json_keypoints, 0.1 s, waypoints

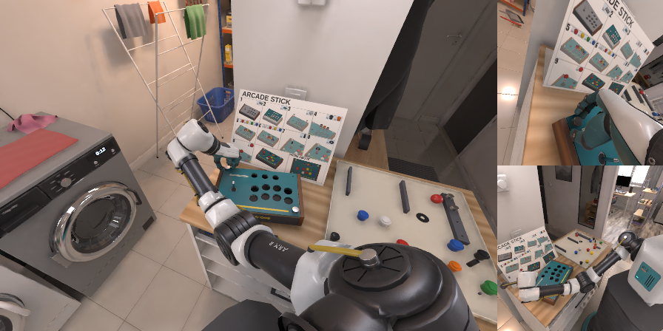R 554 -338 78, -1 0 -100, -4 -100 0, 27, tips 15 26 124, 24 69 125, 6 68 125, -10 40 60, -22 40 55. Base. Head -38 42. Camera 71 -54 611, 57 -46 -69, -61 -79 2
{"arm": {"points": [554.8, -338.7, 197.7, 555.0, -314.9, 77.7, 553.0, -362.1, 77.6], "thumb": [15.1, 26.0, 124.3], "index": [23.7, 68.5, 125.0], "middle": [6.3, 68.1, 125.2], "ring": [-9.6, 40.5, 60.2], "little": [-22.1, 40.0, 55.0]}, "base": [0.0, 0.0, 0.000], "head": [-0.662, 0.733]}

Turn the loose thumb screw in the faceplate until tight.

{"arm": {"points": [555.1, -338.7, 192.4, 555.1, -314.3, 72.5, 553.4, -362.5, 72.4], "thumb": [15.3, 25.2, 124.3], "index": [23.8, 68.8, 125.0], "middle": [6.3, 67.9, 125.3], "ring": [-9.7, 40.1, 64.7], "little": [-21.7, 40.0, 57.6]}, "base": [0.7, 0.1, 0.000], "head": [-0.650, 0.731]}
